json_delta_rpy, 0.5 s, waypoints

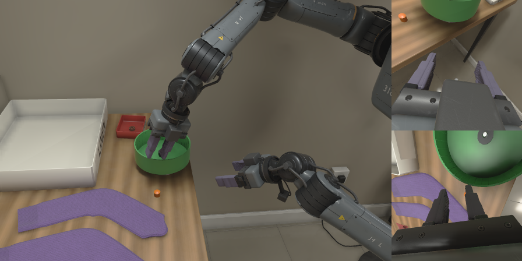R 670 -137 116, 34 -5 -94, -92 -21 -32, 32. L 471 -94 57, 55 -62 -57, -75 -67 0, 75. Base. Camera 716 547 649, -18 -81 -56, -98 18 5

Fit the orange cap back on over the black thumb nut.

{"right": {"position": {"x": 7.6, "y": 37.3, "z": -26.6}, "rotation": {"roll": -15.8, "pitch": 11.5, "yaw": 47.6}}, "left": {"position": {"x": 0.2, "y": 0.1, "z": 0.0}}, "base": {"forward": -0.1, "left": -0.1, "turn_left": 0.0}}
